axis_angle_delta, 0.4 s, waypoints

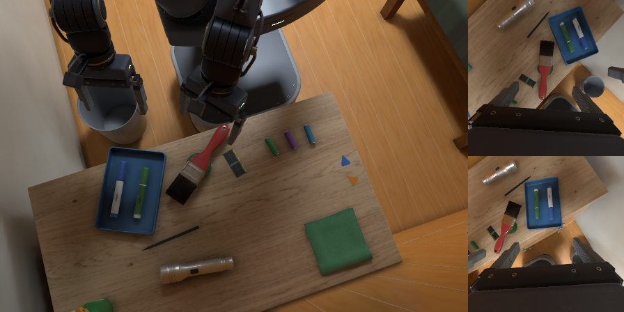R 337 -381 948, 40 -9 -91, -41 -91 -9, 110. L 437 -209 950, 23 -28 -93, -78 -62 0, 110. Camera 701 -241 1740, -22 8 -97, 32 95 0

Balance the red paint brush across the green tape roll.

done
